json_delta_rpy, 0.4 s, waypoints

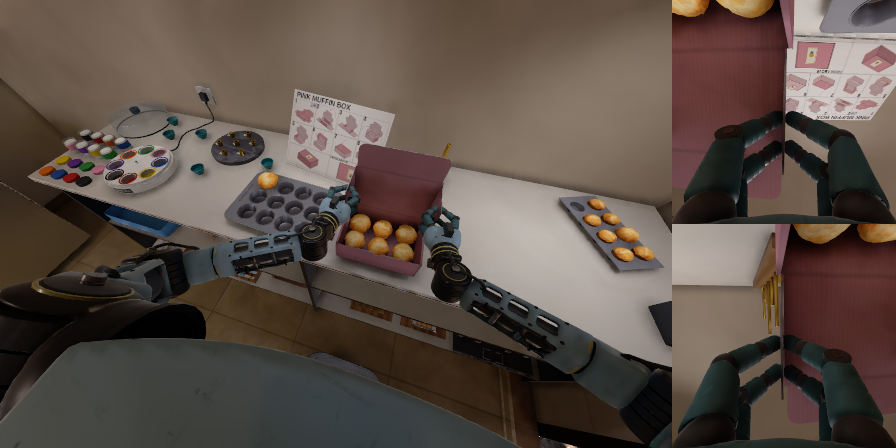R 571 -126 193, 97 12 -22, -12 99 0, 0, tips 18 -9 128, 19 5 129, -19 7 128, -19 -8 130. L 569 130 195, 97 -11 -22, 11 99 -1, 0, tips 19 8 128, 19 -7 129, -19 -8 128, -19 7 129. Base. Head 18 55. Camera 123 22 693, 54 18 -82, 31 -95 0

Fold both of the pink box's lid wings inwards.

{"right": {"position": {"x": -32.8, "y": 7.7, "z": -22.2}, "rotation": {"roll": -0.2, "pitch": -0.5, "yaw": -2.2}, "thumb": {"thumb_x": 0.0, "thumb_y": 1.2, "thumb_z": -0.1}, "index": {"index_x": 0.0, "index_y": -11.8, "index_z": -5.9}, "middle": {"middle_x": 0.0, "middle_y": -3.8, "middle_z": -1.6}, "ring": {"ring_x": 0.0, "ring_y": 11.5, "ring_z": -5.0}}, "left": {"position": {"x": -32.9, "y": -8.0, "z": -22.7}, "rotation": {"roll": -0.2, "pitch": -4.5, "yaw": 2.9}, "thumb": {"thumb_x": 0.0, "thumb_y": -1.1, "thumb_z": -0.7}, "index": {"index_x": 0.0, "index_y": 8.6, "index_z": -4.1}, "middle": {"middle_x": 0.0, "middle_y": 4.0, "middle_z": -1.4}, "ring": {"ring_x": 0.0, "ring_y": -10.0, "ring_z": -4.0}}, "base": {"forward": -0.2, "left": 0.0, "turn_left": 0.0}}
